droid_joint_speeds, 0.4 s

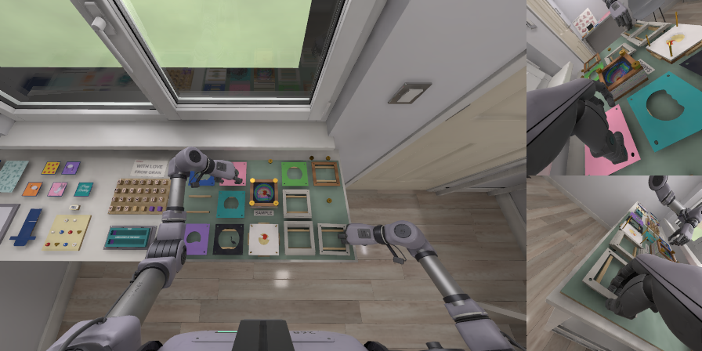R joints -29 51 92 -89 66 75, 234 -353 28, 0 0 -100, 3 100 0, 9, tips 15 36 124, 22 60 125, 5 60 125, -12 42 56, -28 39 51. L joints 20 10 72 -133 94 91, 477 152 68, -2 -1 -100, -3 100 -1, 29, tips 15 -16 108, 24 -77 109, 5 -44 74, -11 -40 66, -27 -38 60. Torso joints 667. Base. Head 0 69. Camera 216 0 814, 36 0 -93, 0 -100 0

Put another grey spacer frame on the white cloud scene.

[0.00, 0.00, 0.00, 0.00, 0.00, 0.00, 1.00, 0.000, 0.000, 0.000, 0.000, 0.000, 0.000, 0.000, 0.000, 0.000, 0.000, 0.003, -0.003, 0.000, 0.002, -0.003, 0.58, 0.03, -1.13, -0.04, -0.25, -0.59, 0.69, 0.000, 0.000, 0.000, 0.000, 0.000, 0.000, 0.000, 0.000, 0.000, 0.000, 0.000, 0.000, 0.000, 0.000, 0.000, 0.000, 0.000, 0.000, 0.000, 0.00, 0.00]
